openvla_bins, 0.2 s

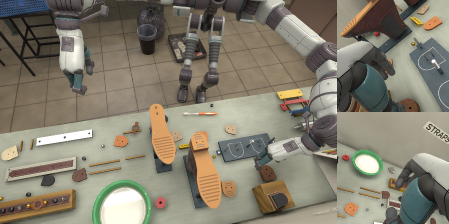R -269 -99 668, -3 51 86, -7 86 -51, 30, tips 24 24 133, 24 93 135, 9 54 92. L 411 202 825, 0 61 79, 98 -17 14, 68, tips 22 -14 154, 30 -102 155, 6 -102 155. Base. Camera 909, 3 -51 -86

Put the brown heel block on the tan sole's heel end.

128 128 128 128 128 128 63 128 128 128 128 128 128 128 128 128 142 150 141 128 128 128 145 128 128 128 128 128 128 128 128 128 128 128 128
